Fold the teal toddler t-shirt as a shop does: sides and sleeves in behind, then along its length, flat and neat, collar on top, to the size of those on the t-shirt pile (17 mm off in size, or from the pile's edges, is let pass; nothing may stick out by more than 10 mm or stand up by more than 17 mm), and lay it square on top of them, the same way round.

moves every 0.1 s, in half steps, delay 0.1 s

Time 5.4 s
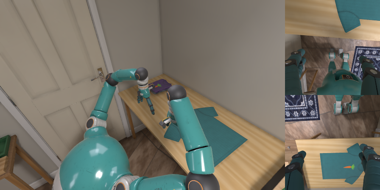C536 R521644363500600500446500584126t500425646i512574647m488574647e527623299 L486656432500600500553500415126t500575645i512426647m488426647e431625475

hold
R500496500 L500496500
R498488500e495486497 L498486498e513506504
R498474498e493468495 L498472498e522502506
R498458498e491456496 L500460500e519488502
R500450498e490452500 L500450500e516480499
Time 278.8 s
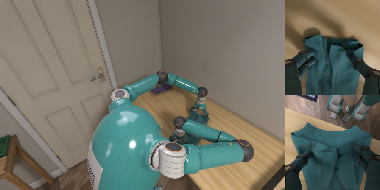C536 R532719397500600500424500565101t500440646i512558647m488559646e587659348 L584719458499600500577501436083t500551645i512450646m488451647e517634474

R479502529500522500500t500502500 L525504483500524498500t500501500
R481502528500520500500 L524504485499522496500
R485502525500518500500t500505500i500497500m500497500 L519504484499520496500i500500501
R487502525500518500500t500509501i500494501m500494501 L517504484500518498500
R488502523500516500500t500510501i500493501m500493501 L517504484498518498500m500503501
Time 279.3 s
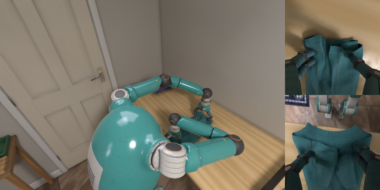C536 R527719403500600500437500577099t500442646i512558647m488558647e584662356 L589719454499600501564501423083t500551645i512450646m488451646e520636469

R490504520500514500500t500507500i500495500m500495500 L514504487498516498500m500502501
R494504520500512500500t500502500i500499500m500499500 L512506489500512498500
R495504515500510500500 L511506492500510498500
R498504509i500501500m500501500
Rt500500499i500501499 L504506497
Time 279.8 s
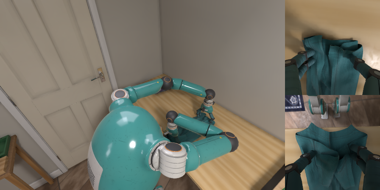C536 R524719408500600500447500585086t500448646i512551647m488551647e581663361 L592719451500600501554501416084t500551645i512449647m488449647e522638464

L502504498498502500500i500501500
Ri500500499m500500499 Lm500504501
Rt500501500
hold
Lt500506500i500495500m500498500
Rt500498500i500503500m500502500 Li500494500m500496500
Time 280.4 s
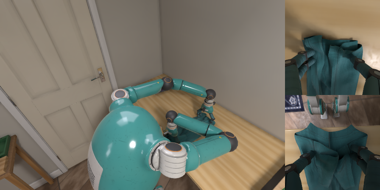C536 R524719409501600501448500585086t500448645i512551646m488551646e581663361 L593719451499600501552501415084t500551645i512450647m488450647e523638464

Rt500493500i500507500m500507500 L500506500i500493500m500496500
Rt500490500i500510500m500509500 Lm500496500
Rt500491500i500509500m500509500 Li500496499m500496500
Rt500493500i500507500m500507500 Lm500496500
Rt500495499i500505500m500505500 Lm500496500
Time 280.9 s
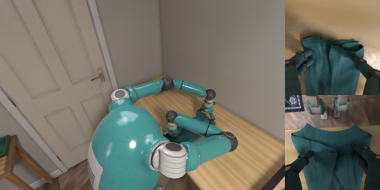C536 R524719409501600501448500585102t500440646i512559646m488559647e581663361 L593719451499600501552501415095t500557645i512443647m488446647e523638464

Li500499500
Rt500497499
Ri500501500
Rt500499500 Li500501500
Ri500499500
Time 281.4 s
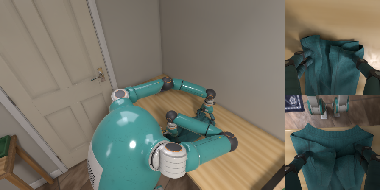C536 R524719409500600501448500585110t500436645i512563647m488563647e581663361 L593719451499600500552501415097t500557645i512442646m488444647e523638464

Rt500506502i500497501m500498501 Li500502501
Rt500512502i500493501m500493501
Rt500517502i500488502m500488502
Rt500517501i500487502m500487502 Li500502500
Ri500491501m500491501
Rt500504500i500496500m500496500
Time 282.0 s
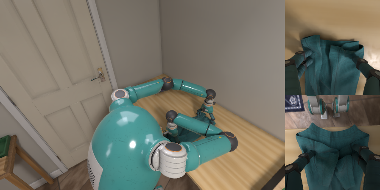C536 R524718409501600500448500585086t500450647i512553648m488554648e581663361 L593719451499600501552501415096t500557645i512443647m488444647e523638464

Rt500499499i500500499m500499499
Rt500497499
Ri500500499
Rm500499499
hold
Li500502500
R502502500t500498500i500501500m500500501
Rt500493500i500505500m500504500
R504500501t500487500i500509500m500509500 Lm500498499
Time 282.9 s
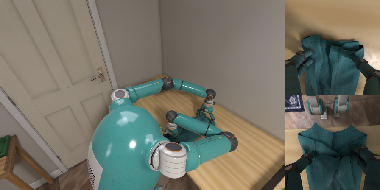C536 R524719409500600501448500585085t500450646i512552647m488553647e581663361 L593719451499600501552501415096t500557645i512444647m488444647e523638464

R504498501t500487500i500510500m500509500
Rt500489499i500509499m500509499 Li500501500
R500500502t500493499i500504500
Rt500497499m500502500 Lm500499500
Rt500500499
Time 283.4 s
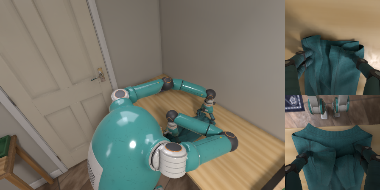C536 R524718409500600500448500585111t500435646i512563647m488563646e581663361 L593719451499600500552501415096t500557645i512444646m488443646e523638464

Rt500501500i500499500m500499500 Li500500501m500499501
Rt500501500m500499500
hold
Li500501500
Lm500499500
hold
Lm500499500
Lm500499500
hold
Lm500500501
R500494500 L500498502
R500484500 L500488502
R500476500 L500480500m500499500
